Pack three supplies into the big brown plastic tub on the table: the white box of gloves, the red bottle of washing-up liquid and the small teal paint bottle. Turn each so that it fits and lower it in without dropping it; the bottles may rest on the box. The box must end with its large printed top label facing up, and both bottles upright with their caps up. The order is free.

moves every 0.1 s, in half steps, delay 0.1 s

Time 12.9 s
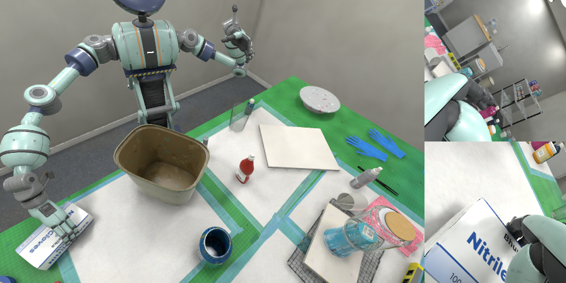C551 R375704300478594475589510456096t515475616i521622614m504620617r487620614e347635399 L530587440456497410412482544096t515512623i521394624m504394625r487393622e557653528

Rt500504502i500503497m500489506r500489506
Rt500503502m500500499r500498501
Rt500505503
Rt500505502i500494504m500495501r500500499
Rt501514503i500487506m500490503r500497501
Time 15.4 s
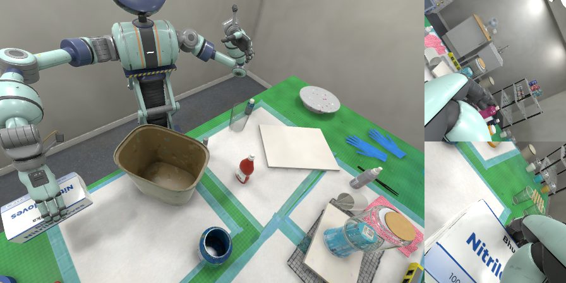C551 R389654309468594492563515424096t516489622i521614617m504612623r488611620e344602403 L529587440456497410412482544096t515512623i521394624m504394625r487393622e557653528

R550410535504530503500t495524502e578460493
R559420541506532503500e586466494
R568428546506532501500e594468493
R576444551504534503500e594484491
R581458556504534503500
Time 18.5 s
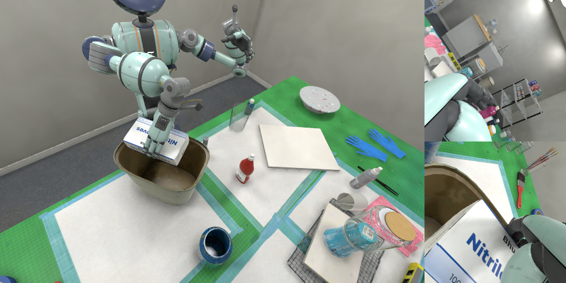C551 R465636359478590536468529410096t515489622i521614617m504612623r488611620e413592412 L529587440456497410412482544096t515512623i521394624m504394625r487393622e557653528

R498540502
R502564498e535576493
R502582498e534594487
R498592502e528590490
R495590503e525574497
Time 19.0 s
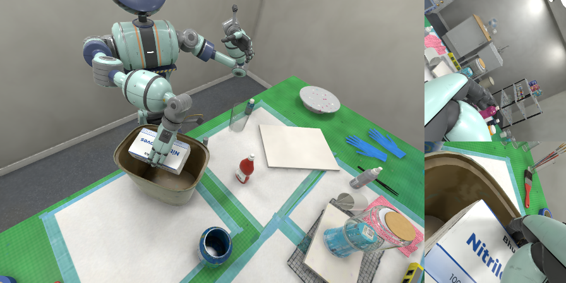C551 R467652357478590536468529410096t515489622i521614617m504612623r488611620e413602409 L530587440456497410412482544096t515512623i521394624m504394625r487393622e557653528

R493586507e524562499
R495586509500500500500e525560508
R495586509
R495586507
R493584507
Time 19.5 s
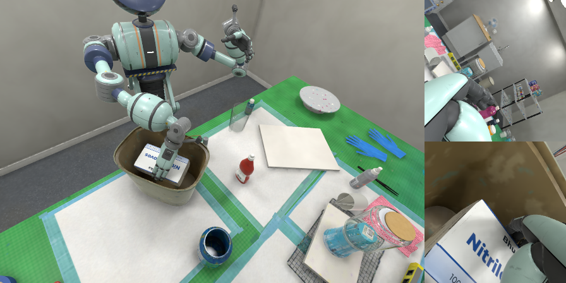C551 R467677356478590537469529410096t515489622i521614617m504612623r488611620e412616405 L529587440456497410412482544096t515512623i521394624m504394625r487393622e557653528

R493576507
R493560509
R495542509t497524503m500486502r500488503
R495528509
R495522509e535540521
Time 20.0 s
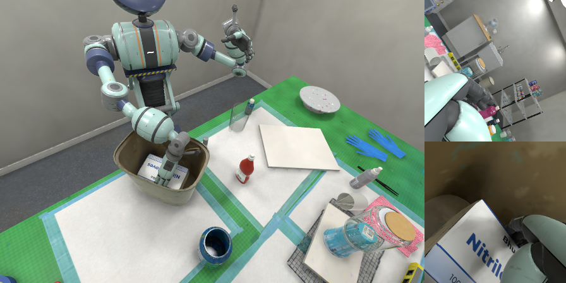C551 R467695356478590537469529410096t515489622i521614617m504612623r488611620e413628406 L529587440456497410412482544096t515512623i521394624m504394625r487393622e557653528

R493520509e531540521
R493518509t497522503i501492504m500489502r500490503e533534523
R493510509t497516502i501495502m500491501r500491503
R492508511t501510502i500497501m500495501r500494502
R493510509t499502501i500498501m500499501r500499500
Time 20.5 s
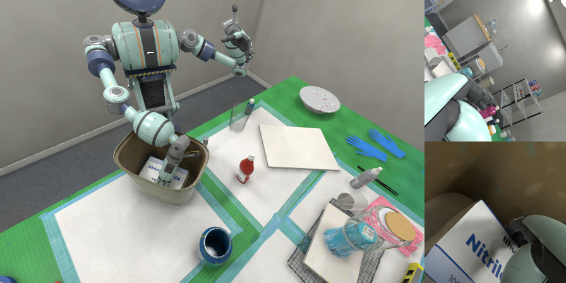C551 R467700356478591536469528409096t515488622i521614617m504612623r487611620e414633406 L529587440456497410412482544096t515512623i521394624m504394625r487393622e557653528

R493512507t499499500i500499500m501500500r500500499
R493512509t499500500i501500500m500501500r500501499
R491510509t500504501i501499500m500500499
Rt500504501i501500500
Rt500502500i500502498m500502498r501503499
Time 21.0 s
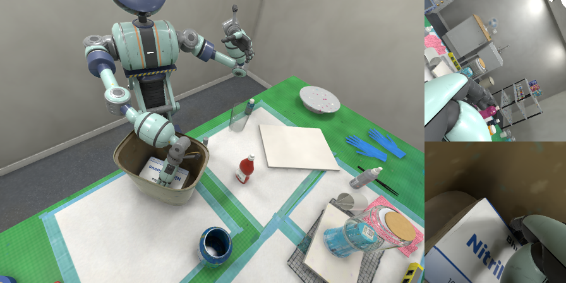C551 R467702356478591536469528409096t515482620i521615616m504613622r487612619e414634407 L530587440456497410412482544096t515512623i521394624m504394625r487393622e557653528

Rt500498498i500507495m500507495r500506496
Rt500493495i500511493m500508494r500508495
Rt500492495i500510494m500504497r500505496
Rt499495497i500504498
Rt500498499i500499501m500499501
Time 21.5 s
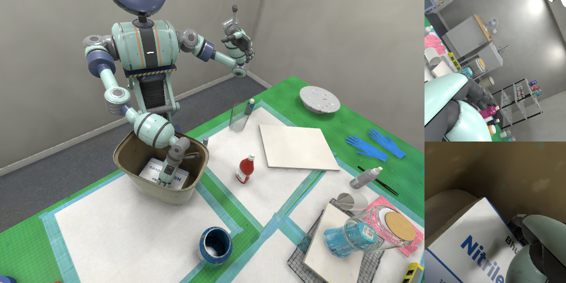C551 R467702356478590536469529410096t515476616i521627608m504621616r488619614e414634407 L529587440456497410412482544096t515512623i521394624m504394625r487393622e557653528

Ri500498503
Ri500498503
Ri500497502
R495490509i500497502
R495472509i500497502
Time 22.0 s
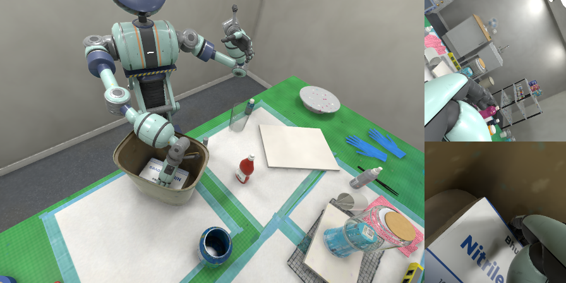C551 R467702356478590537469529410096t515474615i521624612m504620617r488620614e414634407 L529587440456497410412482544096t515512623i521394624m504394625r487393622e557653528

R493448509i500498502
R495420507i500497502
R495402507i500497502
R495392507i500498502
R495390509
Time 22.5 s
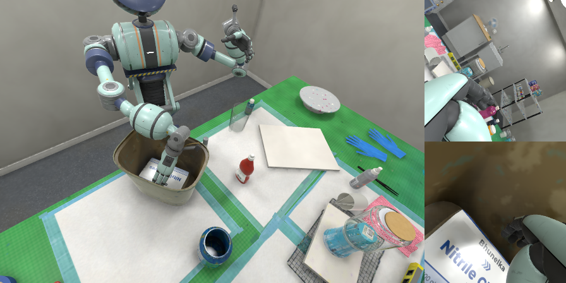C551 R467683356478591536469528409096t515475615i521620615m504620617r488620614e412626405 L529587440456497410412482544096t515512623i521394624m504394625r487393622e557653528

R497390510e535450521
R493390507e539446526
R484392502498500500500
R468404495494500497500
R450430485487500494500
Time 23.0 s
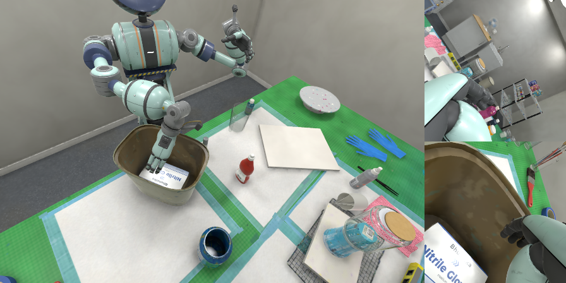C551 R465653355478591535469527409096t515475615i521619616m504620617r488620614e411610406 L530587440456497410412482544096t515512623i521394624m504394625r487393622e557653528

R433454476479502493500
R420468468479502495500
R409474461480500495500e426492481
R403480458484500496500e425494487
R401480458486502496500
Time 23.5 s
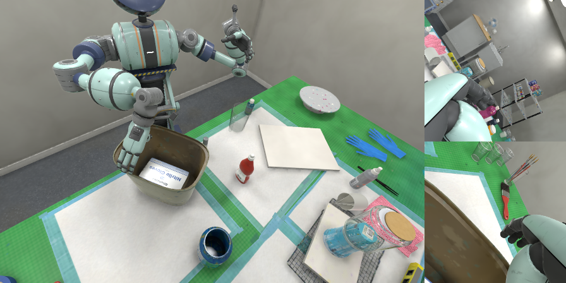C551 R446643345484597518469512406096t515475615i521619616m504620617r488620614e388603399 L529587440456497410412482544096t515512623i521394624m504394625r487393622e557653528

R399484459486502496500
R399484457484500496500
R399486457482500495500
R401484460482500495500e437510505
R401484460483500494500e438508509
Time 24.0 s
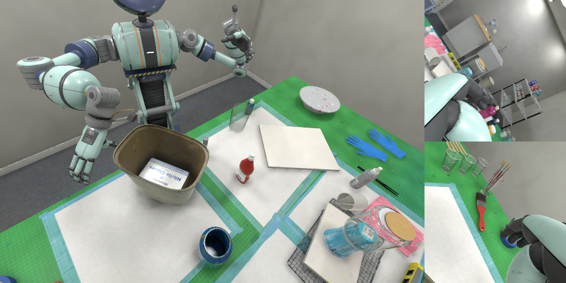C551 R419639332488599504469500405096t515475615i521619616m504620617r488620614e362603398 L529587440456497410412482544096t515512623i521394624m504394625r487393622e557653528

R399484457481502493500e444510510
R401486460480502495500e450514511
R408486463482500495500e458516510
R426490469486500496500e475514507
R447492478490502497500
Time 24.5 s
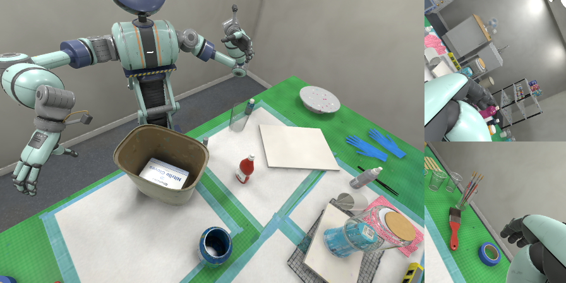C551 R393635319493599487468486406096t515475615i521619616m504620617r488620614e341605403 L529587440456497410412482544096t515512623i521394624m504394625r487393622e557653528

R471494490494502499500
hold
hold
hold
hold
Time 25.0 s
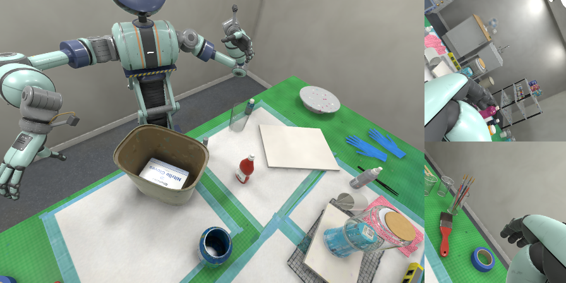C551 R388634316494599484467483407096t515475615i521619616m504620617r488620614e336606405 L529587440456497410412482544096t515512623i521394624m504394625r487393622e557653528

hold
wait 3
L497498504500500498500
L496498501501500496500
L494498501503500494500
L494498499503500490500
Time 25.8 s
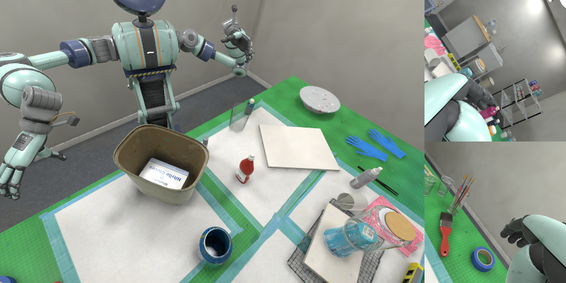C551 R388634316494599484467483407096t515475615i521619616m504620617r488620614e336606405 L529587440456498410412483544096t515512623i521394624m504394625r487393622e557653528

L492500497504500486500
L491500495506500485500
L491500495508498483500e508474499
L493502493509498479500e508472503
L495504495510498475500e507472505
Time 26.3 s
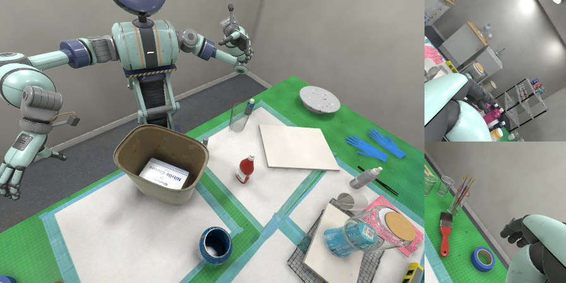C551 R388634316494599484467483407096t515475615i521619616m504620617r488620614e336606405 L527588438457509410410491543096t515512623i521394624m504394625r487393622e559647529

L497506495510496475500e507470505
L501508496512496473500e507468507
R499498504 L505512497514496472500e505466509
L512514498516494470500e505466511
L520516503516492470500e502464514
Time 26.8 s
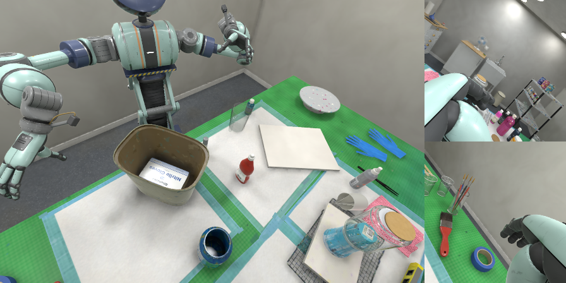C551 R388634316494599484467483407096t515475615i521619616m504620617r488620614e336606405 L527591435464529411409509540096t515512623i521394624m504394625r487393622e561636535

L525518506516490470500e502468516
L533520511518488470500e501468520
L542522516518488470500e498472526
Re526502488 L551524521520486471500e496478528
L557528528522484473500e492482527
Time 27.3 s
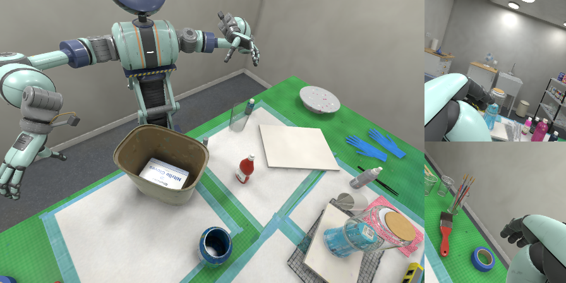C551 R388634316494599484467483407096t515475615i521619616m504620617r488620614e336606405 L537598436484552416411529534096t515512623i521394624m504394625r487393622e560624546

L564528535521484477500e490486531
L569530542521484479500e489492535
L572534551521482481500e489496535
L573538557523482483500e487498536
L574542563522482487500e487504536
